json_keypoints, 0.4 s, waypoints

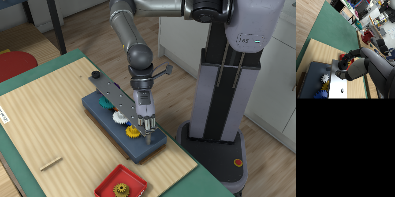R 453 -306 1010, -1 0 -100, 97 24 -1, 35, tips 13 16 104, 20 63 106, 6 63 105, -9 33 55. Base. Camera 1011 -240 1730, -67 -8 -74, -13 99 1
{"arm": {"points": [454.4, -305.5, 1129.9, 426.4, -312.6, 1010.3, 479.2, -299.4, 1009.6], "thumb": [12.6, 15.9, 104.1], "index": [19.5, 62.7, 105.6], "middle": [5.6, 63.3, 105.1], "ring": [-8.5, 33.4, 55.2]}, "base": [0.0, 0.0, 0.000]}

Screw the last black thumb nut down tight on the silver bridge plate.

{"arm": {"points": [454.0, -307.6, 1131.0, 443.6, -333.4, 1011.2, 463.6, -282.7, 1010.9], "thumb": [11.9, 15.7, 104.1], "index": [19.5, 62.8, 105.5], "middle": [5.6, 63.4, 105.1], "ring": [-8.5, 33.5, 54.9]}}
